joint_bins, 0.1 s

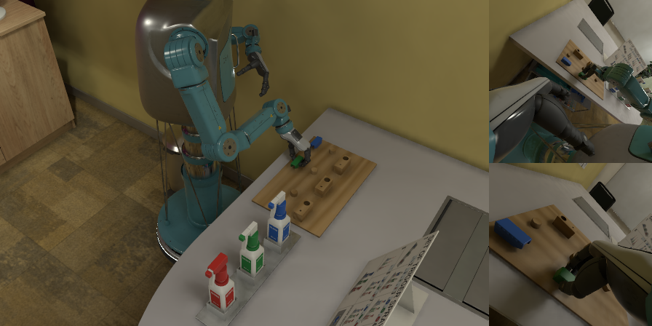R joints 24 18 -62 99 -11 -91 88, 403 -107 30, 0 0 -100, 88 -47 0, 18, tips 15 29 124, 21 61 125, 4 62 125. L joints -35 12 15 134 76 -82 35, 190 133 183, -32 -92 -22, -80 14 58, 96, tips 15 12 123, 21 -106 124, 4 -106 125. Torso joints 367. Base. Camera 428 -1448 1281, -12 71 -69, 99 16 -1

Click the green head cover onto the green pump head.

128 128 128 128 128 128 128 9 128 128 128 128 128 128 128 128 128 128 128 128 128 128 128 128 255 128 128 128 128 128 128 128 128 128 128 128 128 128
